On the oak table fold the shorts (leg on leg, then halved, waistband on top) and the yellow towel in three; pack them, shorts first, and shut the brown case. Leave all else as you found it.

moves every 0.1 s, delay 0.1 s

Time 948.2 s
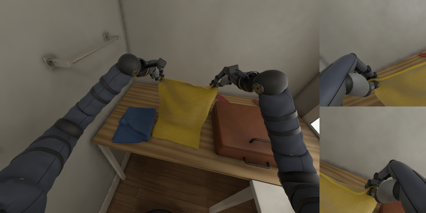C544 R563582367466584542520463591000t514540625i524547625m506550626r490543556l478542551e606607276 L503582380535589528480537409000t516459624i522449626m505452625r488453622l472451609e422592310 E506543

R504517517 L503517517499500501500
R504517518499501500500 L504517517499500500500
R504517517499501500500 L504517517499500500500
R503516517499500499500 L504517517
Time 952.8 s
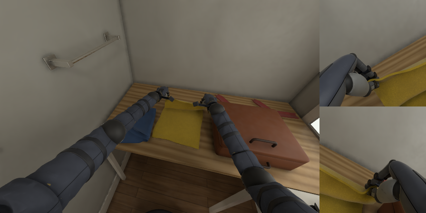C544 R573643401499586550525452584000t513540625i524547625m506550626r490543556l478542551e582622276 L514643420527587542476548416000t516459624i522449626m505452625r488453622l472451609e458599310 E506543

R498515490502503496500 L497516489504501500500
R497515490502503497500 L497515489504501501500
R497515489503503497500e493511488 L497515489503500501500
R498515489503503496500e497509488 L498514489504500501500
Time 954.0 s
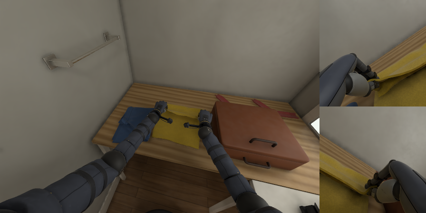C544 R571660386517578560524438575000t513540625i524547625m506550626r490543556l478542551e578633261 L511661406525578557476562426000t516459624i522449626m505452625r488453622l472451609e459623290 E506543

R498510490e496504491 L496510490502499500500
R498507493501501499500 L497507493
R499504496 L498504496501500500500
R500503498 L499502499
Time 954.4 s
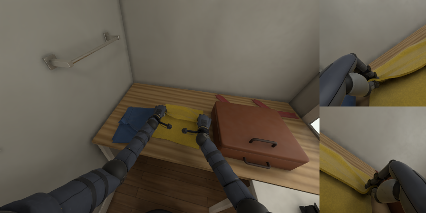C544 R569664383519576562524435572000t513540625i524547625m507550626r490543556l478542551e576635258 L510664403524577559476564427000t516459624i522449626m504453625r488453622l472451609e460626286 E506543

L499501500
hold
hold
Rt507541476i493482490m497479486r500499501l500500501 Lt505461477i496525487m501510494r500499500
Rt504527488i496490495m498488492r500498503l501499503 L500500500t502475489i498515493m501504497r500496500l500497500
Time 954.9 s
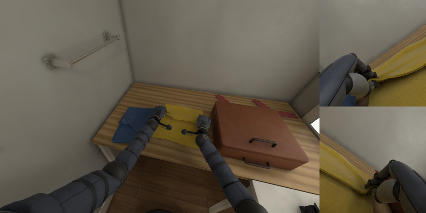C544 R569664382520576562524435572000t513540625i524547625m507550626r490543556l478542551e576635258 L510665402524576560476565427000t516459624i522449626m504453625r488453622l472451609e460626286 E506543

Rt502503498i500509502m500504498r500499505l501498507 Lt500498498i499495500m500492499r500489501l500491501
Rt501500500i500505501m499503499r500499505l500499504 Lt498501500i498498499m499494500r500493500l500495500
Rt501492500i500512500m498509499l500499502 Lt498509500i498491499m499489500r500492499l500491500e495500502
R500500500499500499500t500495500i498506499m498504499r500500502l500500502 L501499500500500499500t499507500i498496498m499493500r500496499l501495499
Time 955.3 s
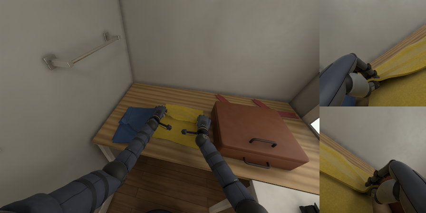C544 R570665382520576562524435572000t515539624i525554626m507555626r490541561l478540556e576635258 L510665402524576560476564427001t515460624i522444626m504445625r488445622l472444609e460626286 E506543

Rt500491499i498510498m499509499r500500502 Lt499510500i498492499m500492500r500493500l500493500
R499499500t500497500i499503500m500503500r500500502 Lt500504500i499496500m500497500l500495500
Rt500495500i501504500m501505500r500500502l500500502 Lt500504500i500496501m500497500r500494500l500494500
Li501498501m500498500
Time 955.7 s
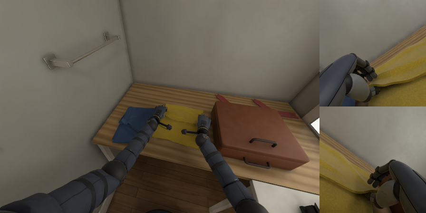C544 R570664382520577561523436573017t515531624i523563625m506563625r490541564l478540558e577635258 L510664402525576560477565427017t515469624i520437625m504437625r488438622l472436609e459626286 E506543

R499499498r500499501 L499499498
R498499495t500497500i500502500m500502500r500499501 L498499496t500503500i500498500m500498500r500498500l500498500
R497499491 L497499491e483505497
R496499487t500497500i500502500m500502500 L496499487t500503500i500497500m500497500r500498500l500497500e479507494
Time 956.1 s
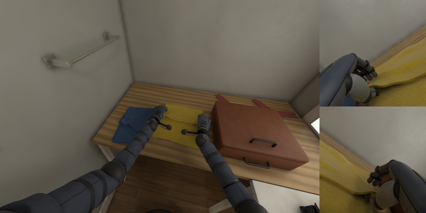C544 R569664381520577561523436573022t515529624i524565625m507566625r490540565l478540560e577635256 L510664401525576560477565427022t515472624i521435625m504435625r488434621l472432609e456627285 E506543

R494499484 L494499484m500498500r500498500e479509490
R493498482t500498500i500502500m500502500 L494498482m500498500e480509487
R493498481 L494498480e480508487
R493497482 L495497480499500500500t501501500r500499500l500499500e481507488
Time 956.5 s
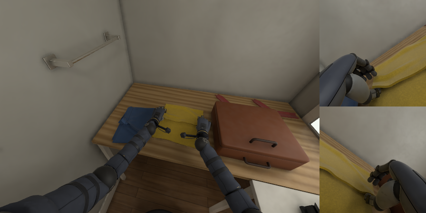C544 R567664374520577561523436573027t515526624i524568625m507568625r490540566l478540560e578637249 L508663394525576560477565427027t514474624i521432625m504432625r488432621l472430609e447631280 E506543

R491497483499501500500 L496497481
R490497483t500499500 L497496481499500500500i500499500
R489497484499500501500 L498497480
R489497484 L498497480499500501500
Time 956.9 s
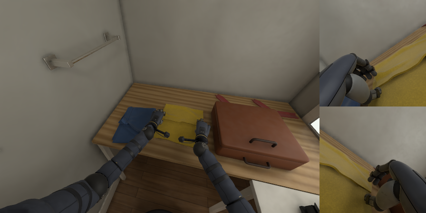C544 R563662367521577560524436573028t515526624i524568625m507569625r490540566l478540560e577639243 L506662386525577559477564426028t515474624i521432625m504432625r488431621l472429609e440633274 E506543

R489498483499500500500 L497499480
R489499483499500500500 L497499481499501500500
R490501484498500500500 L497500481498501500500
R490501484e500502489 L497501481
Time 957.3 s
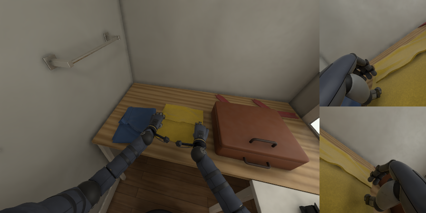C544 R558662359520578559524438574028t515525624i524568625m507569625r490540566l478540560e576640238 L505662377524578558476562426028t515474624i521431625m504432625r488431621l472429609e435635269 E506543

R491501485499500501500 L497501482499500501500
R492502487499500501500 L498502485
R494502491 L499501490499500500500
R496501495499500500500 L498502494
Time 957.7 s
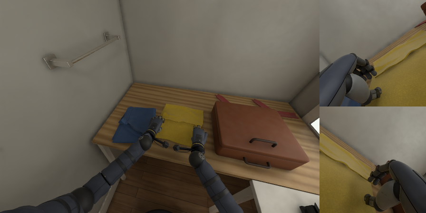C544 R555662354519579558525439576028t515525624i524568625m507569625r490540566l478540560e575640234 L504662370524579556475561425028t515474624i521431625m504432625r488431621l472429609e432636265 E506543

L499501497
R500500499
hold
hold
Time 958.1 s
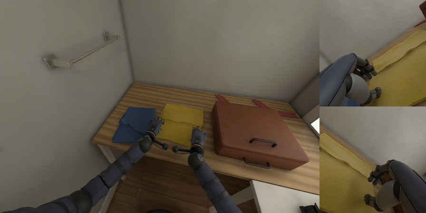C544 R554662352519580557525440576028t515525624i524568625m507569625r490540566l478540560e575640233 L504662369524579556476561424028t515474624i521431625m504432625r488431621l472429609e432637264 E506543

R500500500
R500501500
R500502500 L500501500
R500502500 L500502500
R500502500 L500503500
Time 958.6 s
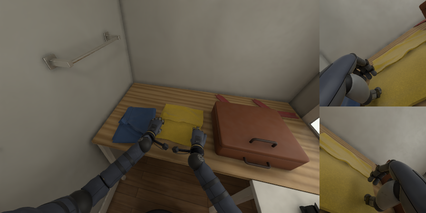C544 R554663352519580557525440576028t515525624i524568625m507569625r490540566l478540560e575640233 L504663369524579556476561424028t515474624i521431625m504432625r488431621l472429609e432637264 E506543

R500502500 L500503500
R500503500 L500503500
L500502500
R500502500 L500502500
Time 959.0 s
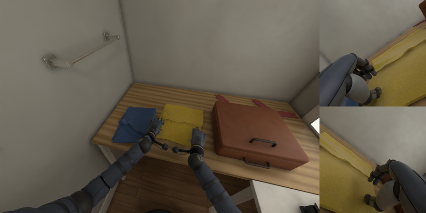C544 R554664352519580557525440576028t515525624i524568625m507569625r490540566l478540560e575641233 L504664369524579556476561424028t515474624i521431625m504432625r488431621l472429609e433637264 E506543

R500502500 L500502500t500501501
R500502500 L500502500
R500502500 L500502500t499502501
Rt501499501
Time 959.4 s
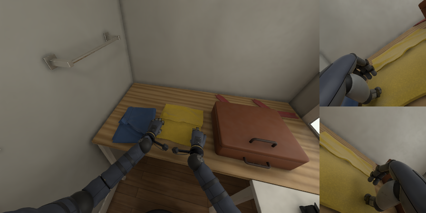C544 R554665353519580557525440576027t515527624i524568625m507569625r490540566l478540560e575641234 L504664369524579556476561424027t515473624i521431625m504432625r488431621l472429609e433637264 E506543

Rt501498501
R500501501 Lt499503500
Lt500504500
R500501500t501496501 L500502499
R501501497 L500502497
R502501494500499500500 L501501493500499500500t499505501
R502501491 L501501489
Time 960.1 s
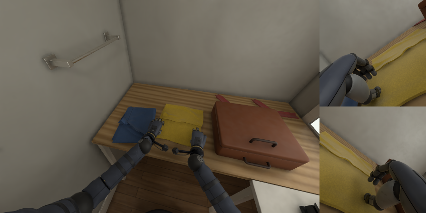C544 R555665351519580557524440576026t516527624i524568625m507569625r490540566l478540560e575640232 L504665367524579556476561424026t515473624i521431625m504432625r488431621l472429609e433638262 E506543

R502501488500498500500t499495500 L501501486500498501500t500506501e499503489
R502501485t499494500 L501502484t500506501e499503487
R502502485500498500500 L501502484500498500500t500507501
R502502485t498494501 L501502484
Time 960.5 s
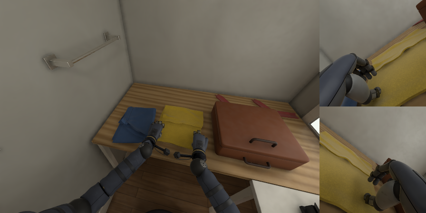C544 R555665346517580558523440576027t516526624i524568625m507569625r490540566l478540560e578640227 L504665361522579557477561424027t514473624i521431625m504432625r488431621l472429609e433639256 E506543

R502501486500498500500 L500502484500498500500t500507501
R501502486t498493501 L500502484t501508501
R500502486500499500500t498493501e508497488 L499502484
R499502485500499500500 L498502484499499500500
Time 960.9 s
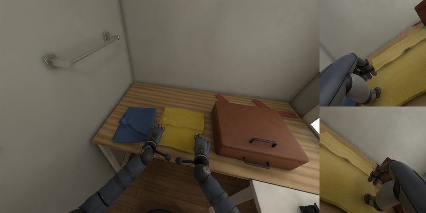C544 R555665340516580558521439577027t515526624i524568625m507569625r490540566l478540560e581639222 L504664355521579557479561424028t515474624i521431625m504432625r488431621l472429609e434640250 E506543

R499502486500499500500 L498503484t500508501
R499502486 L498503484500499501500
R499502485t499492501 L498502483500499501500
R498502485500499500500 L498502484t500509502
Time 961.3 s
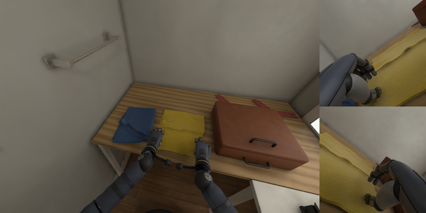C544 R555665334515579559521439577027t514526624i524568625m507569625r490540566l478540560e582638216 L504664348520579558479561423028t515474624i521431625m504432625r488431621l472429609e433641243 E506543

R498502486 L498503484499499500500e497500486
R498502486t500492501 L497503484e496500486
R498502485t500492502 L497503483t499509501e497500484
R498502485499499500500t500491502 L497503484500499500500e498500484
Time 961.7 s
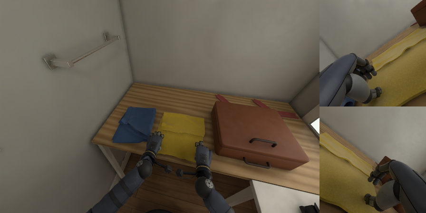C544 R554664328515579559520439577028t515526624i524568625m507569625r490540566l478540560e583637211 L503664342519580557480560423027t516474625i521431625m504432625r488431621l472429609e432641237 E506543

R498502485 L497503484
R497502486 L497503484
R497503486 L497503484t499510501
R496503486 L496503484
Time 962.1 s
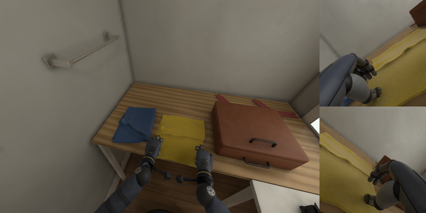C544 R553664323514579559519439577028t515526625i524568625m507569625r490540566l478540560e583635206 L501664335519579558481561423028t515474625i521431625m504432625r488431621l472429609e431640231 E506543

R496503486500499500500 L496503485500499500500
R497502488 L497503488t499511500
R498503491t500490500 L498503491
R499503495 L498503494
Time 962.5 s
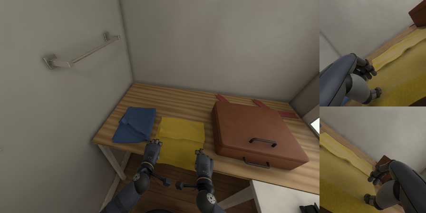C544 R552664318514579559519439577028t515526625i524568625m507569625r490540566l478540560e583634202 L500664330519579558482561423029t515475624i521431625m504432625r488431621l472429609e430640226 E506543

hold
R499502499t500490501
hold
Lt499510502
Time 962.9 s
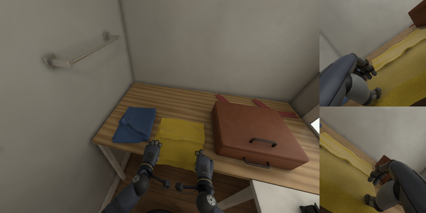C544 R552664317514579559519439577029t515525624i524568625m507569625r490540566l478540560e583634201 L500664329519579558482561423029t515475624i521431625m504432625r488431621l472429609e430639225 E506543

hold
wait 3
R500499499t500490501i500501500m500501500 L499500500t499511501m500499500r500499500l500499500
R500496499 L499497500
R500497499 L500497500
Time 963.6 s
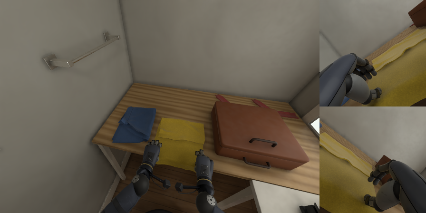C544 R552664317514579559519439577032t515522625i524569625m507569625r490540566l478540560e583634201 L500664329519579558482561423031t515477625i521431625m504431625r488430621l472429609e430639225 E506543

R500498498501499499500i500501500m500501500 L500498498500499501500t500508500i500499500m500499500r500499500l500499500
R500497496502499499500 L499499496502498501500e501499496
R499497495504498499500i500502500m500502500 L498498495503497502500t500504500i500498500m500498500r500499500l500499500e500498494
R499498493505499499500t500499500 L497498493504497502500t500502500m500499500l500499500e500498492
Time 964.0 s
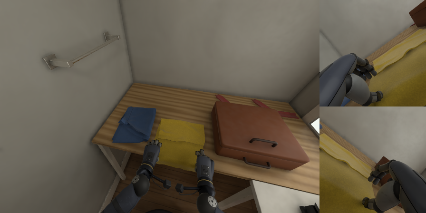C544 R552662316514578561517438576039t515516625i524570625m507570625r490540566l478540560e584633199 L500663328517578560482562423038t515483625i521430625m504430625r488429622l472428609e430639224 E506543

R499500491506499499500t500502499i500502500m500502500 L496499492505497501500i500498500m500498500r500498500l500498500e500498490
R499501490506500498500t500505499 L495500492506498499500t499500500
R499501489506500498500i500502500m500502500 L495501491506499499500t500497500i500498500m500498500r500498500l500498500
R499501489506500499500t500502500 L495501490506500499500t500496499
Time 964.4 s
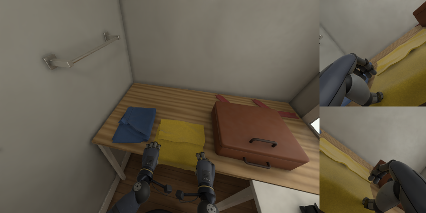C544 R551662312515572567515431571038t515519624i524572625m507572625r490540566l478540560e584631195 L498662325514574566485567428041t514484625i521428626m504428625r488427622l472426609e430638218 E506543

R500501489506500499500t500499500i500502500m500502500 L495501489506500499500i500498500m500498500r500498500l500498500
R500502489506500499500t500499500 L494502490506500498500
R499502490506500499500t500498500i500502500m500502500 L494502490506500498500t500501500i500498500m500498500r500498500l500498500e491496494
R500502491506500498500 L495502491506500499500e490496497
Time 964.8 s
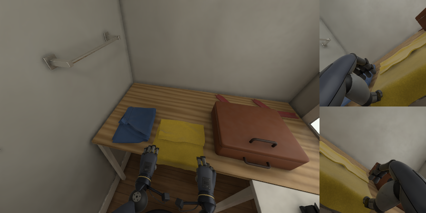C544 R551662308516566574514425564040t515519624i524574625m507574625r490540566l478540560e586629193 L495662321515568572486574434040t515480624i521426626m504426625r488425622l472424609e427636214 E506543

R500503492506500498500t500498500i500502500m500502500 L495502491506500499500t500502500i500498500m500498500r500498500l500497500e488497501
R500504492506500499500 L494503493507500499500e486497505
R501505492506500499500t500498500i500502500m500502500 L494505493507500498500t500503500i500498500m500498500r500497500l501497500e487498506
R501507492506500499500 L494506493506500498500r500498500
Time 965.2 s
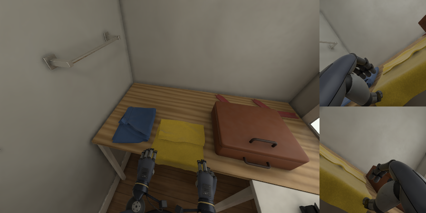C544 R551663304517559579512419557044t515517624i524576625m507577625r490540566l478540560e588628193 L493663318516560578487580441044t515482624i521424626m504424625r487423622l472421609e421635216 E506543

R501508493506500498500t500497500i500503500m500502500 L494507494506500499500t500503500i500498500m500497500r500498500l500498500
R501508493506500498500t500498500 L494508495506500499500i500498500
R501509494506500499500t500497500i500503500m500502500 L494509495506500499500t500502500i500497500m500498500r500498500l500498500
R501509496505500499500 L495510496506500499500r500498500
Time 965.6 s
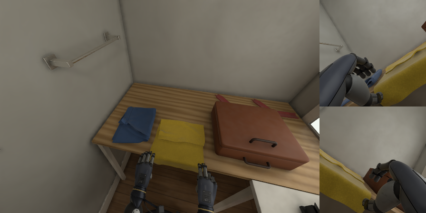C544 R552666301518551584510414550049t515515624i524579625m507579625r490540566l478540560e589629195 L491666315517552583489585449049t515485624i521421626m504421625r487421622l472419609e418634219 E506543

R500510498505500499500t500497500i500502500m499503500 L497510498506500498500t500503500i500497500m500498500r500497500l500497500
R500511500506500499500t500498500 L499511500506500498500l500498500
R500512502506500499500t500497500i500503500m500503500 L500513501506500499500t500503500i500497500m500497500r500497500l500498500
R500512503506500498500 L501513503506500499500
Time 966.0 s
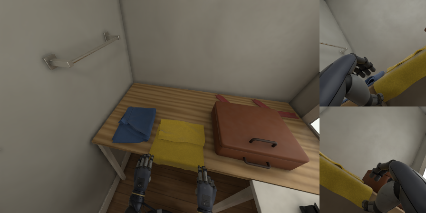C544 R552670301519543588509410542055t515512624i524581625m506582625r490540566l478540560e588631198 L490670314519544588491590457054t514488624i521418626m504419625r487418622l472416609e418636223 E506543

R501510505505500498500 L501511505506500499500l500499500
R502507508503500499500 L501507508504500499500
R503504511502500500500 L502504511
R503502513 L503502513500500500500
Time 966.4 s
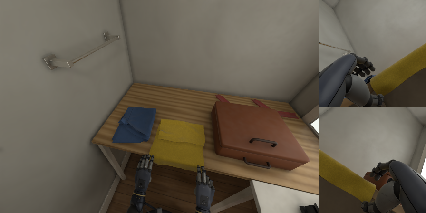C544 R552674303520537591507407536058t515510624i524583625m507583625r490540566l478540560e586634203 L490674317519537591492593464057t514489624i521417626m504417625r487417622l472414609e421638228 E506543

R503501514 L504501514
R502500512 L503501511
R502500507 L502500507
R501500503 L500500503
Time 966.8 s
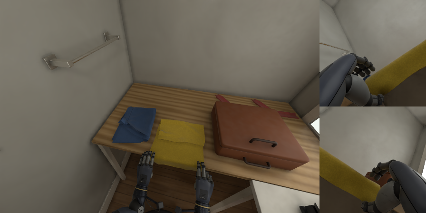C544 R553674309520536591507407536058t515510624i524583625m507583625r490540566l478540560e585635206 L491674322519537591492593464057t514489624i521417626m504417625r487416622l472414609e423638231 E506543

L500500501
hold
L500500500
Rt500498500i500502500m500502500 Lt501503500i500498500m500497500r500497500l500499500
L500501500
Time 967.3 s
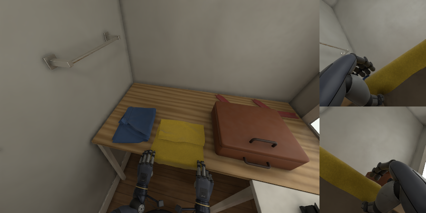C544 R554674309520537591507407536059t515510624i524584625m507584625r490540566l478540560e586635206 L492674323519537591492593464059t515490624i521416626m504416625r487416622l472414609e423639232 E506543

R500501499t500497500i500503500m500504500 L500502500501500500500t500504500i500497500m500496500r500497500l500497500
R500502500t501497500i500503500 L500502500i500497500r500498500l501499500
R500502500t501497500i500503500m500503500 L500502500t500503500i500496500m500497500r500497500l501499500
R500502500t500497500i500503500m500503500 L500502500t500503500m500497500r500497500l501499500
